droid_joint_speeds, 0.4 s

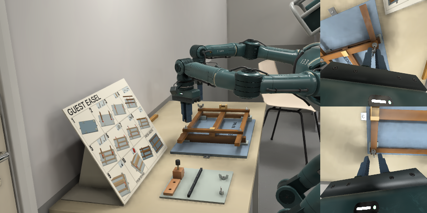R joints 101 12 -94 60 -80 94 -146, 564 -65 903, -1 -1 -100, -25 97 -1, 26. L joints 96 35 -89 73 -86 96 97, 560 225 883, -1 0 -100, 86 -51 -1, 12. Torso joints 256. Base. Camera 214 1632 1323, 30 -92 -26, -95 -29 -6

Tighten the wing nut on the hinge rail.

[-0.02, 0.01, -0.01, 0.01, -0.01, -0.02, 0.00, 0.77, -0.01, 0.00, 0.00, 0.00, 0.00, -0.01, 0.00, 1.00, 0.000, 0.000, 0.000, 0.000]
